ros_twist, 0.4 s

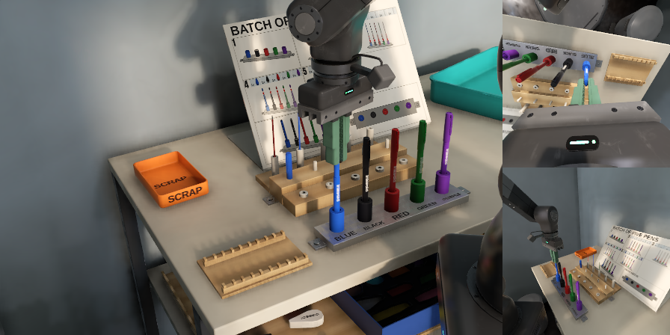R 326 -152 150, 0 0 -100, 61 79 0, 7. Camera 257 629 550, 22 -85 -47, -97 -21 -7

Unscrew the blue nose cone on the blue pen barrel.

twist: {linear: {x: 0.001, y: -0.001, z: 0.000}, angular: {x: 0.00, y: 0.00, z: 0.01}}
gripper: {position: 0.015}
